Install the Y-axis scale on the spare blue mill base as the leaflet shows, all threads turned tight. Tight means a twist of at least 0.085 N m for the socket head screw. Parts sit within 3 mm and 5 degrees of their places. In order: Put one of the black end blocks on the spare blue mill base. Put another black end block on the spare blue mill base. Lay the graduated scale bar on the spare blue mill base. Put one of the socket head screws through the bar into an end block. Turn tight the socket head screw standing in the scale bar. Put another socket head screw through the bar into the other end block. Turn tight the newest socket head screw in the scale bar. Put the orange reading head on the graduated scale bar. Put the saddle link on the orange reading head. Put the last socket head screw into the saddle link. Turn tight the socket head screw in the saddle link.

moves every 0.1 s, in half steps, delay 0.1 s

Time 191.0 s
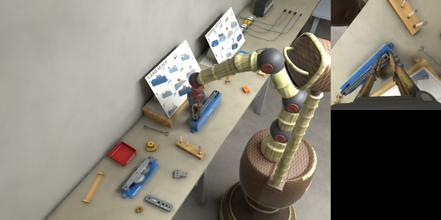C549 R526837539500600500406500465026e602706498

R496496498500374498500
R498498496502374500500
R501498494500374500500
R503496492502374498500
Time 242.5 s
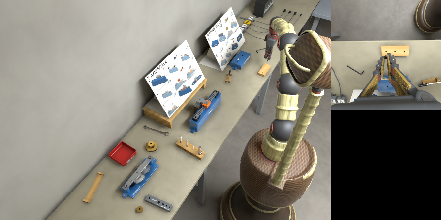C549 R660839669501600507446507416007e645737565

R448406457529462493500
R431426443527454493500
R418452433521448490500
R413474429515446489500
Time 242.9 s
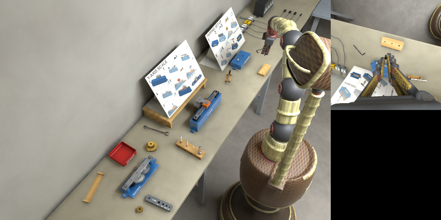C549 R649822660501596527472527408007e639719545

R407488426513446487500
R407492424511448487500
R407492422511448487500
R407492422509446487500
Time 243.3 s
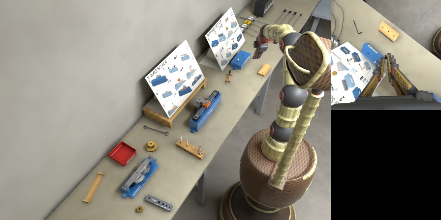C549 R628820643498593538514537408007e631708523

R407492422507446487500
R407494422504444484500
R407496422502444484500
R407498424502442484500
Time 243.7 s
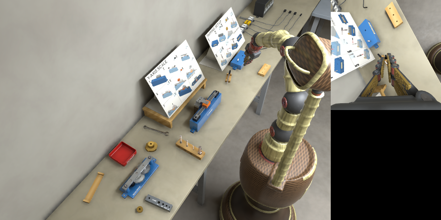C549 R611819630494591540547538420007e629705513

R407496424501442486500
R407496422501442486500e490488463
R407496422501442486500e491488467
R405496422500442484500e491492471
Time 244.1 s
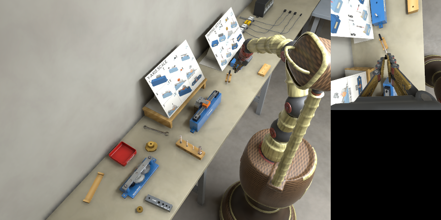C549 R590819613487592538581531451007e626702501

R405498422498442484500e488496479
R405500422496442481500e485498486
R407500422492442481500
R407502422488442479500
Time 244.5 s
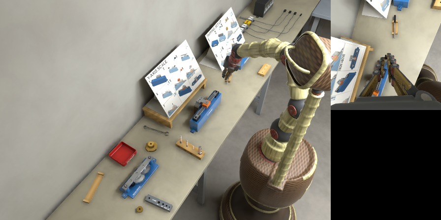C549 R573820600486594532596520482007e625701497

R407502422486442478500
R407502422484442478500
R407502422482442480500
R407502424480442482500
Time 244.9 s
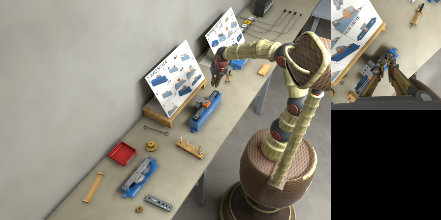C549 R553821582492598517597504525007e617702500

R413504427479446486500
R422504434479452488500
R445510452485468490500
R467512472489484493500
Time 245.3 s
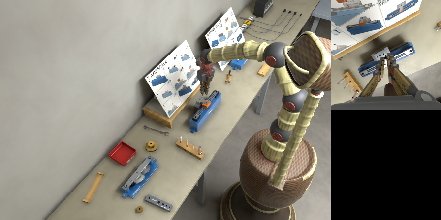C549 R538822570498600504585500553007e609703503

R487510489
hold
hold
hold
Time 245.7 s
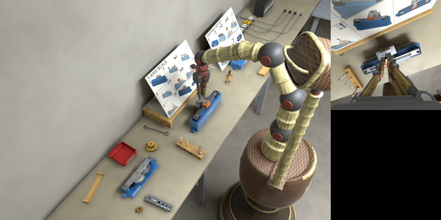C549 R535824568500600500582500557007e604705506

hold
hold
hold
R502498502
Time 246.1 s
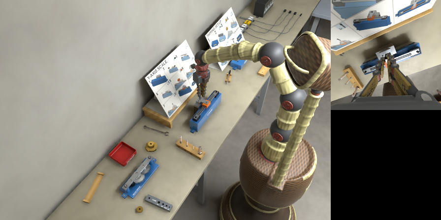C549 R535824568500600500583500557007e604705506

hold
hold
hold
R504502498
R504508498
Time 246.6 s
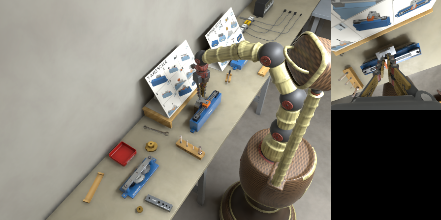C549 R535824568500600500583500556007e604705506

R504514498
R502514500
hold
hold
